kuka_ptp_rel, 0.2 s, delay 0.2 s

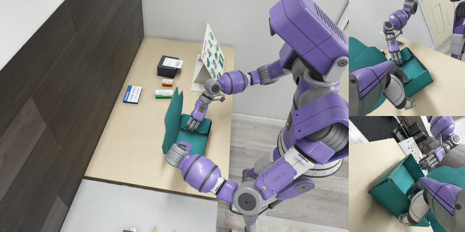R joints 20 35 -27 99 61 -53 -71, 425 -145 43, 39 -1 -92, 13 99 4, 45, tips 15 18 124, 21 80 125, 4 75 125, -12 74 122. L joints 46 29 -39 82 78 -80 -70, 434 103 91, 1 -3 -100, 10 99 -3, 47, tips 15 -16 125, 21 -78 125, 4 -78 125, -13 -78 122. Torso joints 525. Base. Camera 389 756 1147, 9 -65 -76, -99 -16 1

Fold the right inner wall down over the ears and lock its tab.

R: PTP_REL {A1 -2.53, A2 0.60, A3 1.40, A4 -0.60, A5 5.82, A6 4.24, A7 -7.46}
R: GRIP(0.0)
R: SET_thumb({thumb_x 2.2, thumb_y 17.9, thumb_z -8.1})
R: SET_index({index_x 0.3, index_y -9.8, index_z -4.0})
R: SET_middle({middle_x 0.0, middle_y -6.0, middle_z -2.3})
L: PTP_REL {A1 -0.05, A2 0.07, A3 0.05, A4 0.02, A5 0.06, A6 0.00, A7 -0.07}
L: GRIP(50.8)
